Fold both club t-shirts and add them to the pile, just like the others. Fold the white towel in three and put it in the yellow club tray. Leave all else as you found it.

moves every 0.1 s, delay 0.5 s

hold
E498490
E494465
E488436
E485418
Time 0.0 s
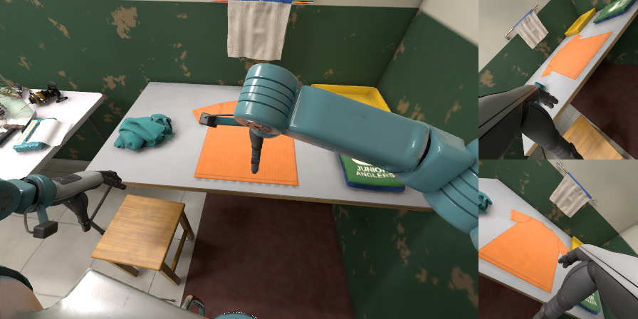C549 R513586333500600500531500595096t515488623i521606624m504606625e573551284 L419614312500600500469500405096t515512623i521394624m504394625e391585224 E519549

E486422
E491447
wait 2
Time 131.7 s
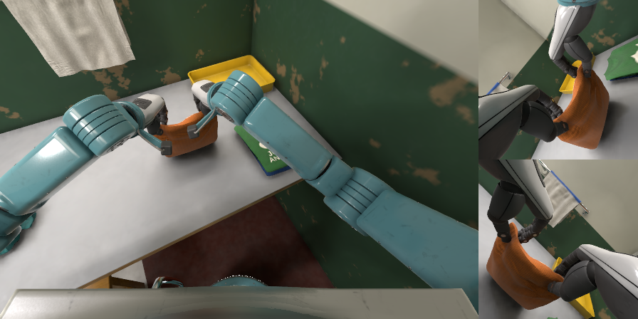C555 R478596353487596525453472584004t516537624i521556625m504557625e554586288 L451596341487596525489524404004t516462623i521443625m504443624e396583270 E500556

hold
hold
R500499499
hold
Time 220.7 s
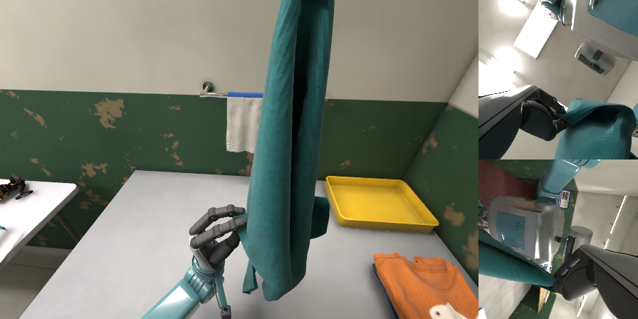C535 R516495306417556495506500400000t508544621i518550624m503557625e581499280 L502569305575435513564576512000t517456622i526446625m505447623e436616252 E506536

hold
hold
hold
hold
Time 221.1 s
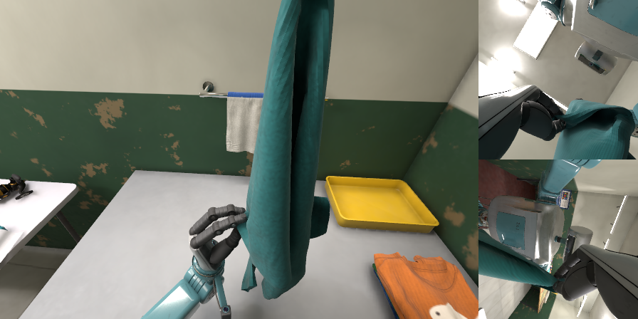C535 R516495306417556495506500400000t508544621i518550624m503557625e581499280 L502569305575435513564576512000t514456621i519445625m504448623e436616252 E506536

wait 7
L499499500
R501500500500501500500 L497499500501499501500
R502501500500503500500 L494498501502499503500
R503502500500504500500 L491496501502498505500
R503503500500506500500 L488494502503498507500
R503503500500507500500 L485493502503497508500
R504504500500508500500 L482491503504497509500
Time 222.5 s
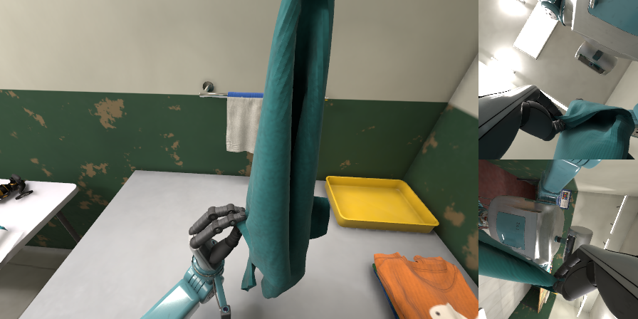C535 R516495306417556495506500400000t508544621i518550624m503557625e582499280 L501568305575435513563576513000t513456621i517445625m504448623e435616252 E506536

R505505501500510500500 L481491503504496510500
R506505501500511500500 L481490503505496511500
R507505501500511500500 L482490503505496512500
R506505501500511500500 L484490503505496512500
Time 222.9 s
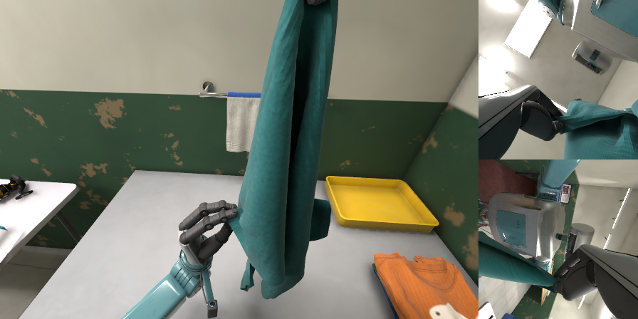C535 R517496306417556501499500400000t508544621i518550624m503557625e586499279 L497567306580441513556581517000t513456621i517445625m504448623e430615253 E506536

R506505500500510500500e517499486 L486490503505496511500
R506505500500508500500 L487489503506496510500
R506505501500506500500 L489490503508497509500
R506506502500504500500 L490490504510497509500
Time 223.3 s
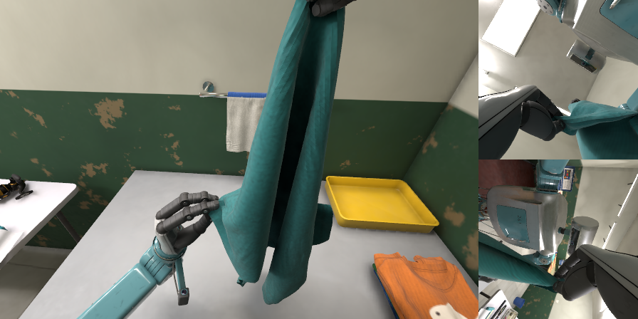C535 R520498307419556515482500402000t508544621i518551624m503557625e596500273 L489563307588456515539588527000t513456621i517444625m504448623e414610254 E506536

R507506501500504500500 L491490504510497509500
R507507501500505500500 L491490503509497509500
R507506500500505500500 L492490503509497509500
R507506500500504500500 L492490503509497509500
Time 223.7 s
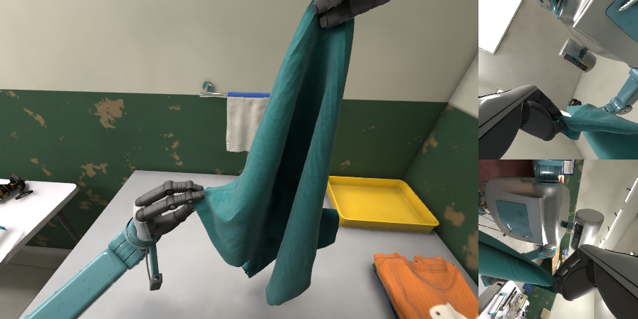C535 R522500307421556525471500404000t508544621i518551624m503557625e601499269 L484559308593468517525590535000t513456621i517444625m504448623e405606256 E506536

R506507501500504500500 L492490504509497509500
R506507501500505500500 L493490504510498509500
R507506501500505500500 L494490503510498509500
R507506500500504500500 L495490503509497509500
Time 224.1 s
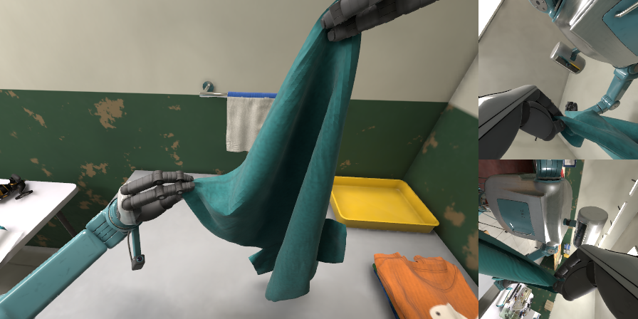C535 R525503308423556530464500407000t508544621i518551624m503557625e606501267 L480555310596478517511587548000t513456621i517444625m504447623e398599260 E506536

R507507500500504500500 L495490503509497509500
R507507500500505500500 L495489503509497509500
R507507501500505500500 L495489503509497509500
R507507501500504500500 L495489502510497509500
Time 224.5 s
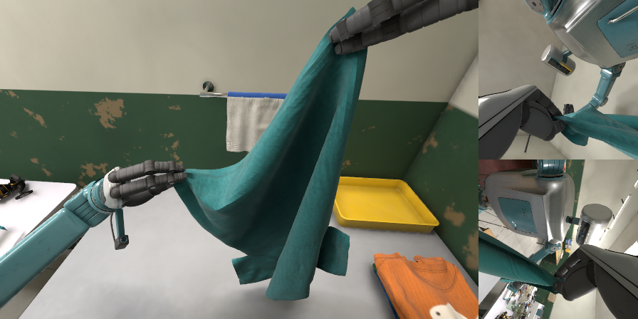C535 R528506309425556535458500409000t508544621i518551624m503557625e610503264 L477551311598489518498580560000t513456621i517444625m504447623e392592263 E506536

R507507501500504500500 L496488502510497509500
R507507501500504500500 L496488503509498509500
R507506501500504500500 L497488503508498510500
R507506501500504501500 L497487503507498511500
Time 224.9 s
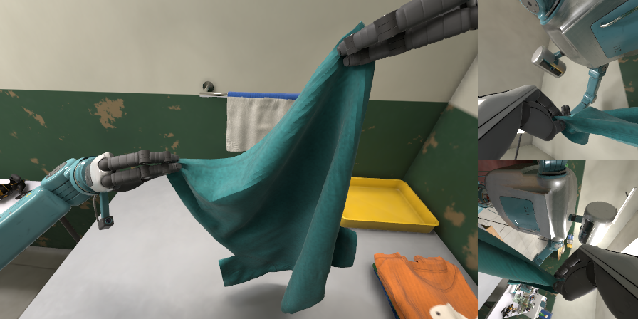C535 R531509309428556541451500413000t508544621i518551624m503557625e615505260 L475547313597501522483568571000t513456622i517444625m504447623e386582267 E506536

R507507501500503501500 L497486502507499511500
R508507502500502501500 L497486502506499511500
R508507502500502501500 L498486503506499512500
R507507502499502502500 L498485504506499512500
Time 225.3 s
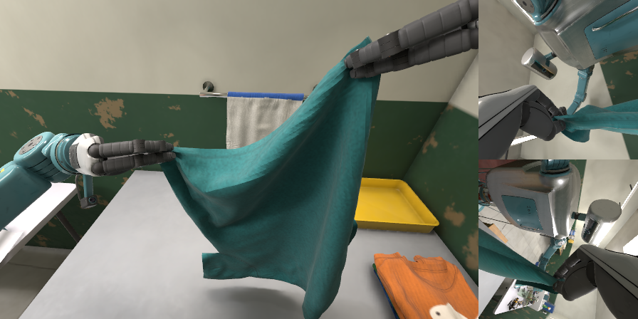C535 R534512310430556545446500416000t508544621i517551624m504557625e618507257 L473542314596511527472554579000t513456622i517444625m504447623e383574270 E506536

R508507502499502502500 L498485503506500512500
R508507502500502501500e505503493 L499484503507500512500
R508507501500503501500 L499484504507499512500
R507507501500503502500 L499484503506499511500t504480491
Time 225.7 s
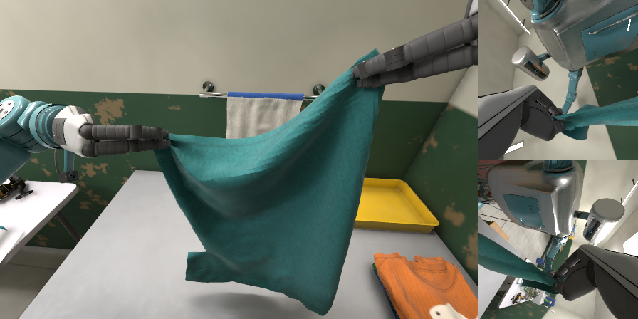C535 R537515311431555547443499418000t508544621i517551624m504557625e620509256 L472537315593523530463543582000t514456622i517444625m504447623e381567273 E506536

R507507502 L500484503506499511500
R507506502500502501500 L501485503505499510500
R506505502500502501500 L500487503505499509500
R505504501 L500490502504500507500i503520492
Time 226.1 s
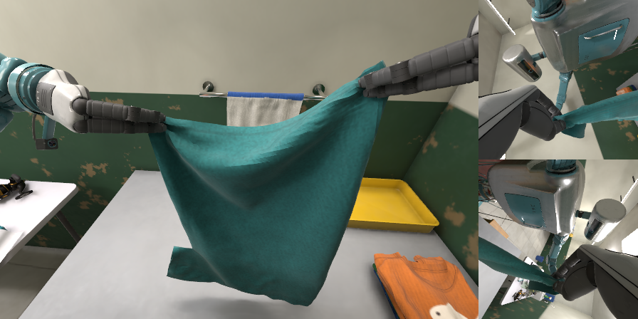C535 R540518311431554549440497420000t508544621i517551624m504557625e622511253 L471531317587536533456527586000t514456622i517444625m504447623e382558279 E506536

R504503500500501501500 L500492501503500505500
R502502501 L500495501502499504500
R501502500 L501497500
L500498500501500501500
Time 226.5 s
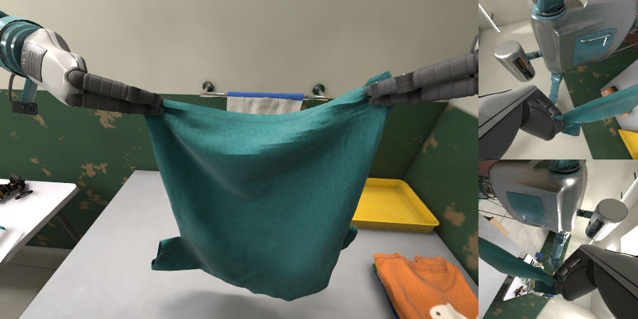C535 R543521312432552552438496422000t508544621i517551624m504557625e624514251 L471525318580547537452513587000t514456622i517444626m504447623e385550284 E506536

hold
L500500500
hold
hold
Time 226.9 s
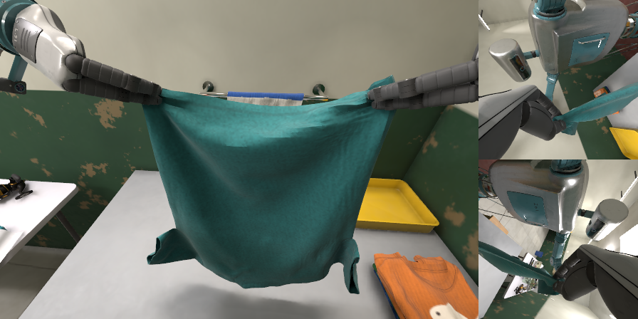C535 R545522313432551552437495423000t508544621i517551624m504557625e626515250 L471522319576551540451506587000t514457622i517444626m504447623e388545287 E506536

hold
hold
hold
hold
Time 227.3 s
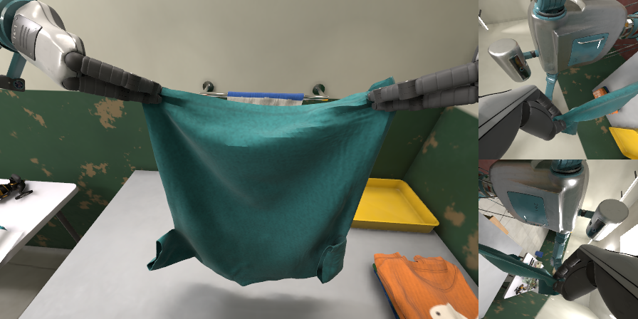C535 R545522312432551552437495423000t508544621i517551624m504557625e626516250 L471522319576551540451505587000t514457622i517444626m504447623e388545288 E506536

hold
hold
hold
hold
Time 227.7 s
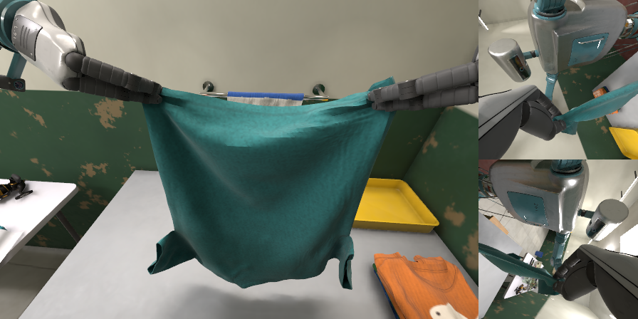C535 R545522312432551552437495423000t508544621i517551624m504557625e626516250 L471522319576551540451505587000t514457622i517444626m504447624e388545288 E506536

hold
hold
hold
hold
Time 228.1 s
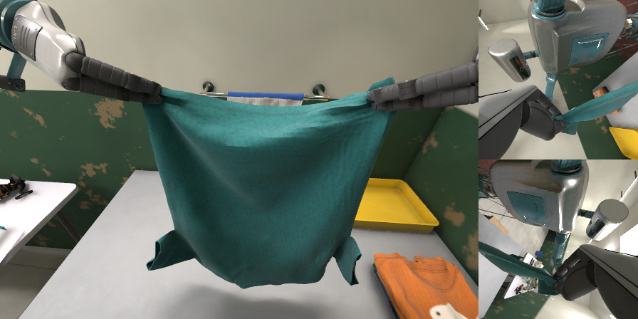C535 R545522312432551552437495423000t508544621i517551624m504557625e626516250 L471522319576551540451505587000t514457622i517444626m504447623e388545288 E506536

hold
hold
hold
hold
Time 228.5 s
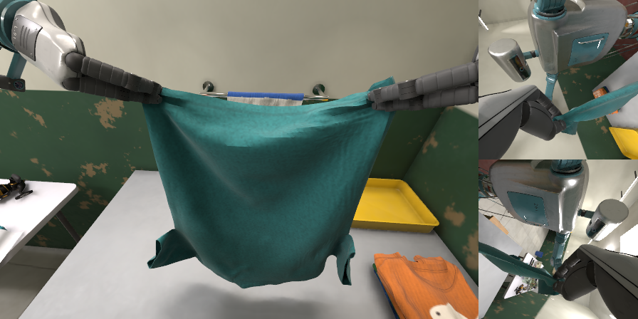C535 R545522312432551552437495423000t508544621i517551624m504557625e626516250 L471522319576551540451505587000t514457622i517444626m504447623e388545288 E506536

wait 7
L500500499500501500500
R500500499 L499500498
R500500497500499500500 L499500497500501500500
R499499494 L498500495500501500500
R499500492500498500500 L498500493500502500500
R498500491500497500500 L497500491500503500500
R498500490499497500500 L496500489500503500500
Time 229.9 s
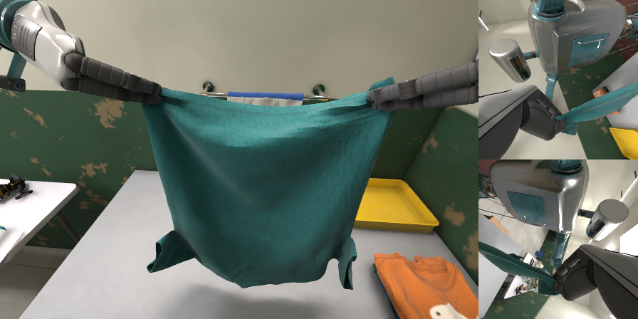C535 R545522312432551552437495423000t508544621i517551624m504557625e626516250 L471522319576551540452505587000t514457622i517444626m504447624e388545288 E506536

R498500488499497500500 L496500488500504500500
R498501485500496500500 L496500486500505500500
R498501484500495500500 L495501484500505501500
R498501483500495500500 L495502482499505501500
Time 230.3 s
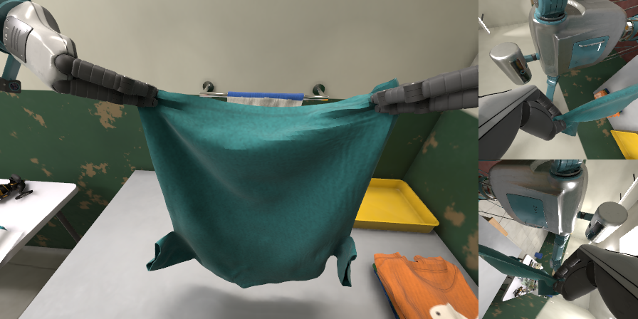C535 R544522309430551550439495421000t508544621i517551624m504557625e626516249 L470522316577551537454505589000t514457622i517444626m504447624e387545287 E506536

R497501481500494500500 L494502481499506500500
R497502479500493500500 L494502480500507500500
R497503478500493500500 L494502479500507500500
R497504476500494500500e504502491 L495503476500507500500
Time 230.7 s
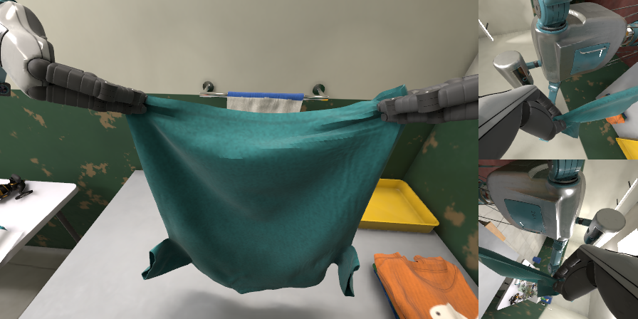C535 R544522304428552547443495418000t508544621i517551624m504557625e627517248 L468522311579551533459505591000t514457622i517444626m504447624e386546285 E506536

R497505474499494500500 L495505474500507500500
R498506472499493500500 L496507473500507500500
R498508473500493500500 L498509474500507500500
R498510478500493500500 L499510478500507500500
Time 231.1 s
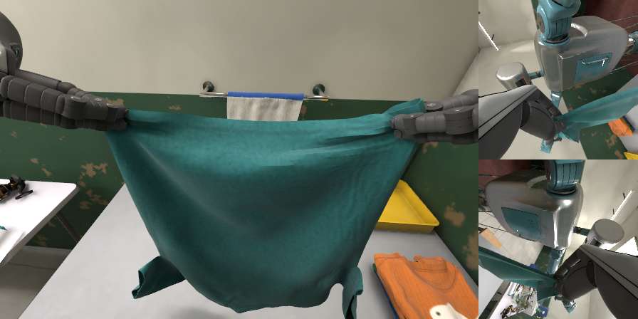C535 R542523295424552540451495413000t508544621i517551624m504557625e628518246 L466523302582551526467505594000t514457622i517444626m504447623e383546282 E506536

R499512484500494500500 L499512484499506500500
R500515493500496500500 L499515493499504500500
R500519502 L500518502
R501522508 L501522508500500501500
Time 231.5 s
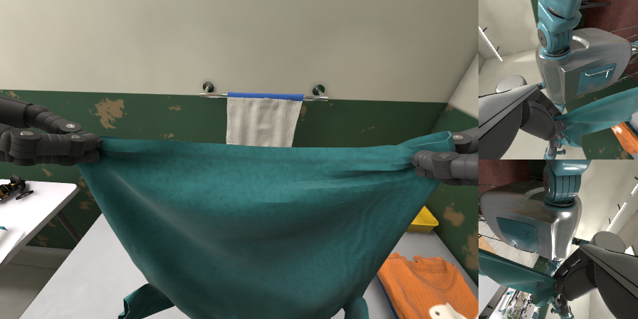C535 R541526284421552532459495409000t508544621i517551624m504557625e631521242 L464526291584551518476505597000t514457622i517444626m504447623e380548278 E506536

R501524511499502500500 L501524511500498501500
R501522512497505500500 L501522512498495501500
R501519512495508500500 L501519512496493501500
R501518513494510499500 L501518513494491502500
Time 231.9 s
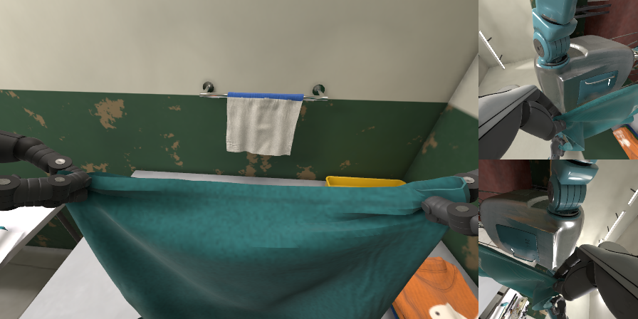C535 R541532278419552527466495406000t508544621i518551624m504557625e632524240 L464532285585551511483506598000t514457622i517444626m504447623e377550274 E506536

R501517514494510499500 L502517514493489502500
R502516515493511500500e501502497 L502516515493489501500
R502515516493511500500 L502515515493489501500
R501514516493511500500 L502515516493489502500
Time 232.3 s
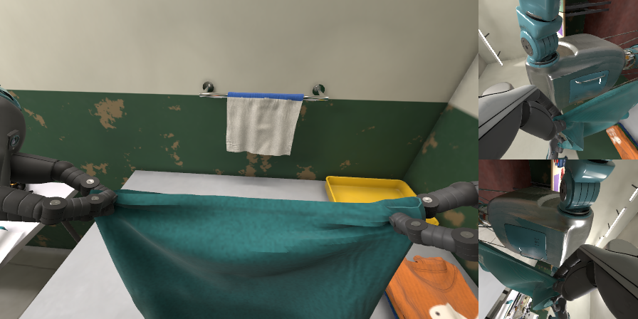C535 R541541283420552529461492408000t508544621i517551624m504557625e632527241 L464541290584552514479508597000t514457622i517444626m504447623e376553271 E506536

R501514517493511500500 L502515517494489502500
R502515518493511500500 L502514518494489502500
R501515518493511499500 L502514518493489502500
R501514518493511499500 L503514518493489501500
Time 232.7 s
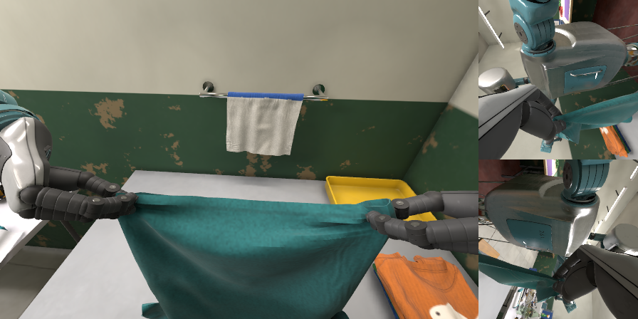C535 R542548289425556536447483417000t508544621i517551624m504557625e633529240 L465549296581555521464517592000t514457622i517444626m504447624e374554267 E506536

R501514518493511500500 L502514518493489501500
R501514518493511500500 L502514518493489502500
R501514518493511500500 L503514518494489502500
R502515518494511500500 L503515518494489501500
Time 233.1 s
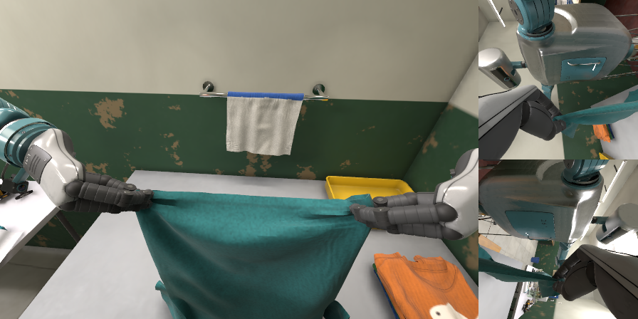C535 R542555297432560541435475428000t508544621i517551624m504557625e633530241 L466555304575560528449524583000t514457622i517444626m504447624e374555266 E506536

R502516517494511500500 L502515517494489501500
R501516517495509500500 L502516517495491501500
R501516517496508501500 L502516517496492500500
R501516517497508501500 L502517517496492499500
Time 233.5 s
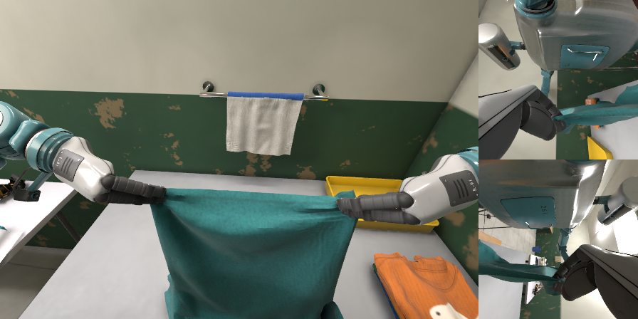C535 R543561305439565545424468443000t509544621i517551624m504557625e632530244 L467561312568565533436531570000t514457622i517444626m504447624e374556266 E506536

R501515516497507501500 L502515516497493500500
R501509510 L501509510499496500500i503520491
hold
R500500499500501500500
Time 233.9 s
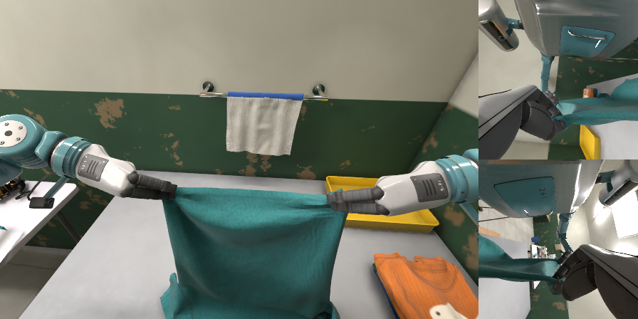C535 R544568313445569548417464457000t509544621i517552624m504557625e632531247 L467568320563569537427536558000t514457622i517444626m504447624e375558267 E506536

R500500499
hold
hold
hold
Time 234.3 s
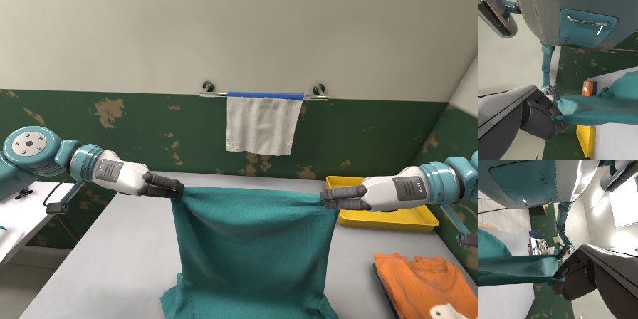C535 R544573318448570549415462465000t509544621i517552624m504557625e630533250 L468574325560570539423539550000t515457622i518444626m504447624e376561268 E506536

hold
R500507507499503500500 L500507507498496500500
R501514515498506501500e497501510 L501514515497493500500
R501518519497507501500 L502518518496492500500
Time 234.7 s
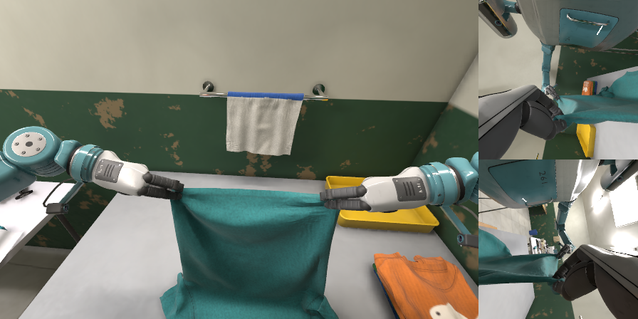C535 R544573318449570550414462466000t509544621i517552624m504557625e631533250 L468573325560570540422538550000t516457622i519444626m504447623e376561268 E506536

R501517519497507501500 L502518518496493500500
R501517517497507501500 L502517517497493500500
R502517517497508501500 L502517517497492500500
R502517517496508501500 L502517517496492499500
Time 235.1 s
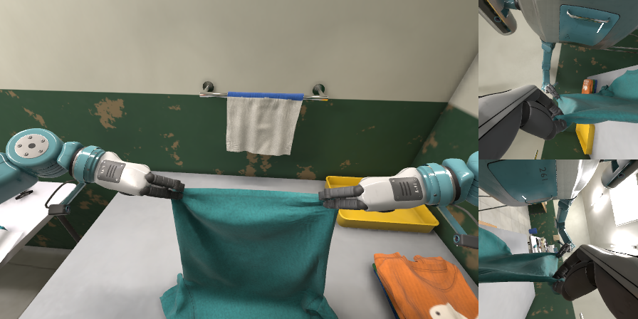C535 R544575320450570550413461468000t509544621i517552624m504557625e630533251 L468576327558570541421539547000t515457622i519444626m504447623e376561268 E506536

R501517517496507501500 L502517517497492499500
R501517517497507501500 L502517517497493500500
R502517518497508501500 L501518517497493500500
R501518517497508501500 L502517517496492500500
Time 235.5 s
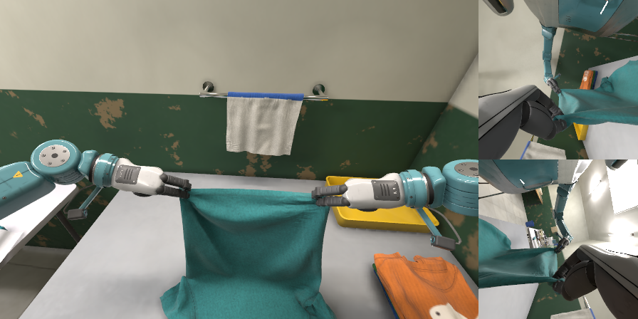C535 R545583328454572552411458480000t509544621i517552624m504557625e628535256 L469583335554572543416542536000t515457622i519444626m504447623e379564271 E506536

R501518517497508501500 L502518517496492500500
R501517517497507501500 L502517517497493499500
R502517516497507501500 L501518516497493500500
R501518516498507500500 L502518516498493501500
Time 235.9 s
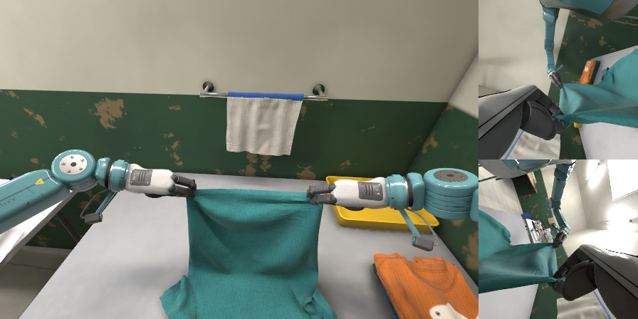C535 R546591336459574553410456492000t509544621i517552624m504557625e626539260 L469591342550574544413544524000t515457622i519444626m504447623e381568273 E506536

R501518516499506499500 L502517516499494501500
R501518516500506499500 L502518516500495501500
R501518516500506499500 L502518516500495502500
R501518516500505498500 L502518516500494502500
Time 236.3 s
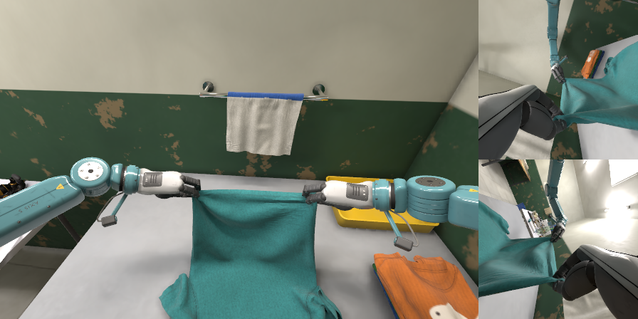C535 R546598343463576553411455504000t509544621i517552624m504557625e623544265 L470599350546576545412546512000t515457622i519444626m504447623e385571276 E506536

R501518516500505498500 L502518516501494502500
R501518516500505498500 L501519515501495502500
R501519515500505498500 L501519515500495502500
R501519515500506499500 L502519515500495502500
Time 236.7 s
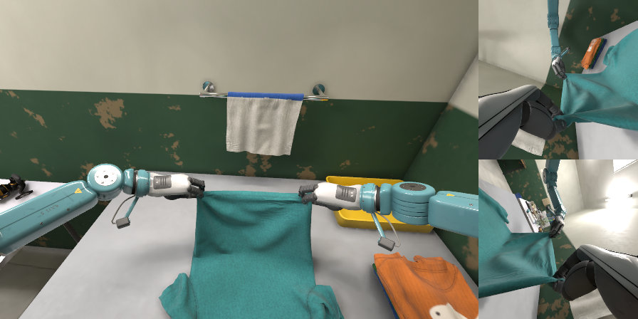C535 R547606350469578555411456513000t509544621i517552624m504557625e620549269 L471607357541578548410544504000t515457622i519444626m504447623e389574278 E506536

R501518516499506499500 L502518516500494502500
R501518516499505498500 L502518516500494502500
R501519516500505498500 L502519515500495501500
R501519515500505499500 L502519515500495501500
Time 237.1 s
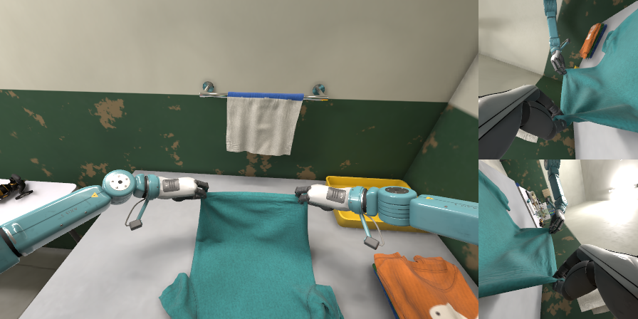C535 R547614357475579557411458519000t509544621i517552624m504557625e616554273 L471615364535579551409542497000t515457622i519444626m504447623e393577281 E506536

R501519515500505499500 L502519515500495501500
R502518515500505500500 L502519516499495500500
R502519515499505501500 L501519515499496500500
R501518514499504501500 L501517514499496500500
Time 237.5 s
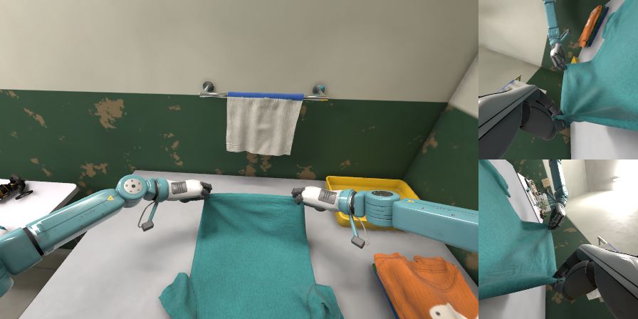C535 R548623364481580557412460526000t509544621i517552624m504557625e611560276 L472623371528580553409540490000t515457622i519444626m504447623e399580284 E506536

R501517513500503501500 L501517513499496499500
R501515512500503501500 L501515512500497499500
R501513511500503500500 L501514510500497500500
R501512510500503500500 L501512510500497500500
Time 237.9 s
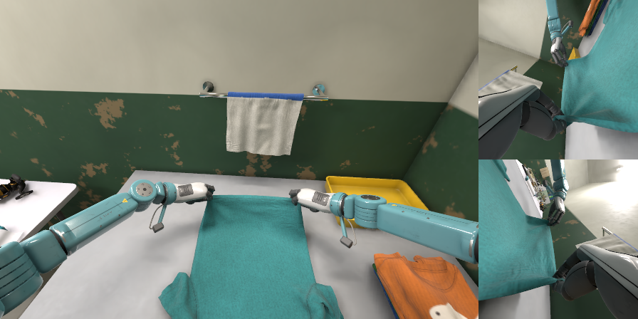C535 R549632372486580558414461533000t509544621i517552624m504557625e602568280 L473632378524580554410539482000t515457622i519444626m504447623e409585288 E506536

R501511509500503501500 L501511509
R501510507 L501510507499498500500
R500508506500502500500 L500508506499498500500
R500506505 L500506505500498500500
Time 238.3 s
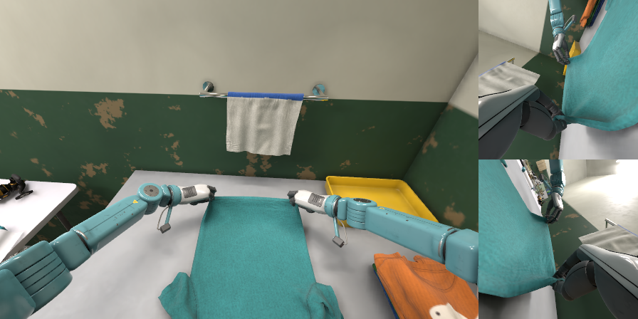C535 R549638376487581558416460537000t509544621i517552624m504557625e596573282 L473638383523581554411540478000t515457622i519444626m504447623e416587290 E506536

R500505503 L500505504
R500503502500501500500 L500503503500499500500
R501502502 L500502502
hold
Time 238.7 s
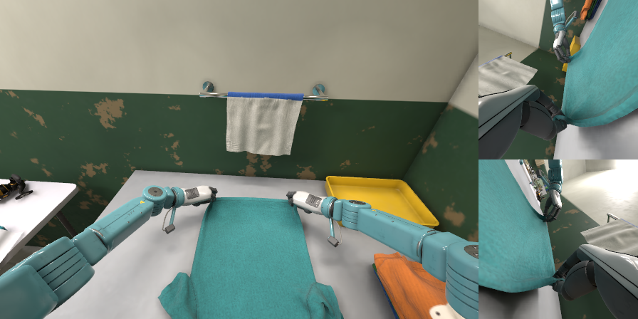C535 R550642380488580558418459539000t509544621i517552624m504557625e588577284 L473643386522581554412540475000t515457622i520444626m504447623e424588292 E506536

hold
hold
hold
hold
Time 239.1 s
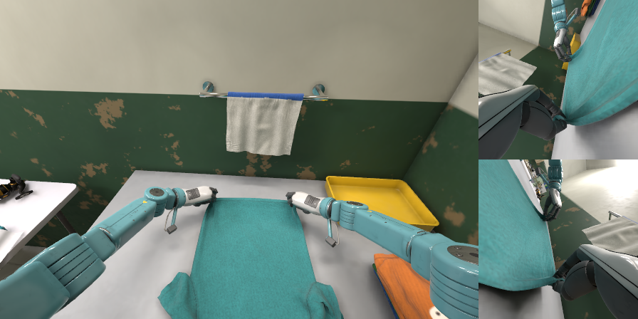C535 R550644381489581558418459541000t509544621i517552624m504557625e583578285 L473645388521581555412540474000t515457622i520444626m504447623e428587293 E506536

R501500500
hold
hold
hold
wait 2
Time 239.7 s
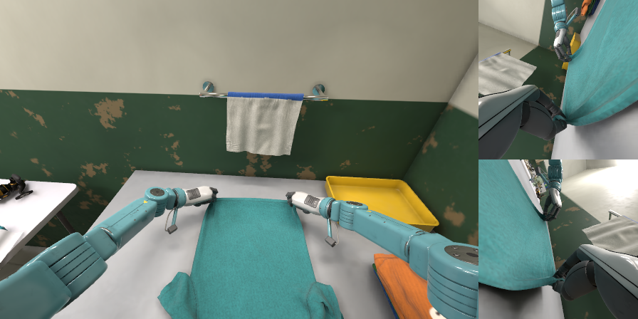C535 R550644381489581558418459541000t509544621i517552624m504557625e583578285 L473645388521581555412540474000t515457622i520444626m504447623e429587294 E506536

hold
E499503
E494520
E486547
E480570
E479574
E485556
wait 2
